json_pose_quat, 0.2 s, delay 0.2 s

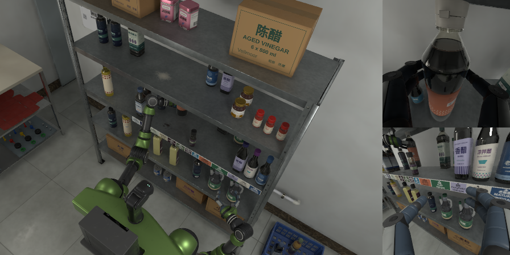R 504 -240 976, 85 52 -9, 52 -85 0, 75, tips 0 -47 146, 12 45 147, -12 45 146. L 862 321 1148, 98 -7 -21, -7 -100 0, 67, tips 0 40 144, 12 -44 146, -12 -44 146. Base. Camera -370 -445 2442, 59 32 -74, 56 -83 8
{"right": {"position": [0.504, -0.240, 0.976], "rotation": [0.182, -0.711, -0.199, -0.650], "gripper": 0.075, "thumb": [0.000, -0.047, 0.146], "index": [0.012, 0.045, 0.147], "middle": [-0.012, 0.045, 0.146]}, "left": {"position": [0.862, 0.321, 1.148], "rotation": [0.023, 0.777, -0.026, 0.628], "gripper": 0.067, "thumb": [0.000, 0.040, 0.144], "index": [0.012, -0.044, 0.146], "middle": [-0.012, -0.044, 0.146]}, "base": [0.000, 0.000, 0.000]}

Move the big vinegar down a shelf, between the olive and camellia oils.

{"right": {"position": [0.504, -0.240, 0.977], "rotation": [0.183, -0.710, -0.198, -0.651], "index": [0.012, 0.046, 0.147], "middle": [-0.012, 0.046, 0.146]}, "left": {"position": [0.749, 0.330, 1.150], "rotation": [0.023, 0.777, -0.027, 0.628], "gripper": 0.052, "thumb": [0.000, 0.002, 0.132], "index": [0.012, -0.012, 0.140], "middle": [-0.012, -0.011, 0.140]}}
